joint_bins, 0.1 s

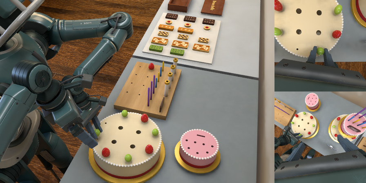R joints 124 72 -76 129 -64 96 -146, 327 -236 1250, 36 21 -91, 51 -86 0, 110. L joints 97 11 -106 132 -116 78 -77, 294 -20 980, 33 -14 -93, -39 -92 0, 24. Torso joints 451. Base. Camera 504 -745 1822, -6 75 -66, 100 9 0

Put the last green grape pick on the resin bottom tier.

128 128 128 128 128 128 128 255 129 127 126 128 127 126 129 46 128 128 128 128
